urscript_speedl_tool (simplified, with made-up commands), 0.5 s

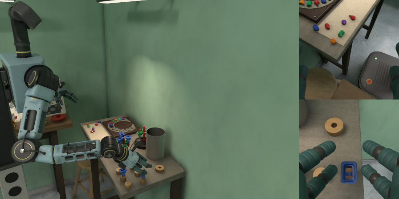R -10 651 855, 65 67 36, 49 0 -87, 33, tips 19 -24 131, 19 25 131, -19 24 131, -19 -24 131. L -548 584 1445, 68 59 -44, -51 -5 -86, 112, tips 19 66 131, 19 -66 131, -19 -66 131, -19 66 131. Base. Camera 741, 1 36 93, 100 -2 0

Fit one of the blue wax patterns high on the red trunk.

right: speedl(in_tool([-0.018, -0.002, 0.018, 0.00, 0.00, 0.00]), a=5)
right: rq_move(181)
right: set_thumb([0.000, 0.000, 0.000])
right: set_index([0.000, 0.000, 0.000])
right: set_middle([0.000, 0.000, 0.000])
right: set_ring([0.000, 0.000, 0.000])
left: speedl(in_tool([0.000, 0.000, 0.000, 0.00, 0.00, 0.00]), a=5)
left: rq_move(0)
left: set_thumb([0.000, 0.000, 0.000])
left: set_index([0.000, 0.000, 0.000])
left: set_middle([0.000, 0.000, 0.000])
left: set_ring([0.000, 0.000, 0.000])
set_base([0.000, 0.000, 0.000])
